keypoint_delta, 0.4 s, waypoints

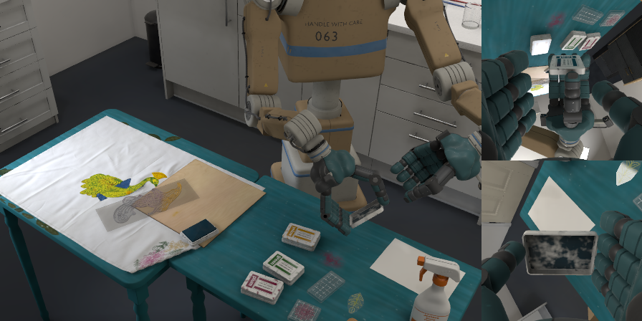R 303 966 1077, 59 74 -33, -79 61 -5, 91, tips 0 -61 180, 43 56 184, 14 56 184, -14 56 184, -43 56 184. L 426 904 1095, -77 64 -7, -16 -30 -94, 76, tips 0 53 180, 43 -49 183, 14 -49 183, -14 -49 183, -43 -49 183. Camera 1147, -1 60 80, 100 1 0

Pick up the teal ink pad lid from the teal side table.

R524498498493506507520491505t500509500i500496500m500496500r500496500l500496500 L500500500500498496502502504t500500500i500500500m500499500r500500500l500500500
